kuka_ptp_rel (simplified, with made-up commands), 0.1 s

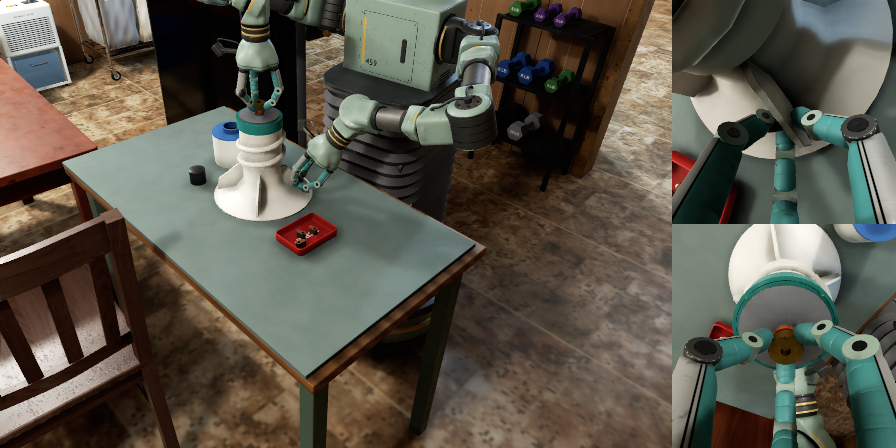R joints 109 27 -90 95 -113 119 38, 492 -108 1011, 0 0 -100, -99 16 0, 21, tips 0 -18 145, 20 6 146, -13 10 145. L joints 86 27 -106 123 -148 61 -53, 448 -30 803, 32 -49 -81, -84 -54 0, 1, tips 0 15 145, 4 -1 146, -6 -2 145. Torso joints 272. Base. Camera 1360 673 1550, -67 -43 -61, -56 83 3

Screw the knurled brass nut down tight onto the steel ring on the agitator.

R: PTP_REL {A1 -0.14, A2 0.01, A3 0.31, A4 0.07, A5 -0.37, A6 0.38, A7 3.90}
R: GRIP(5.7)
L: GRIP(22.1)
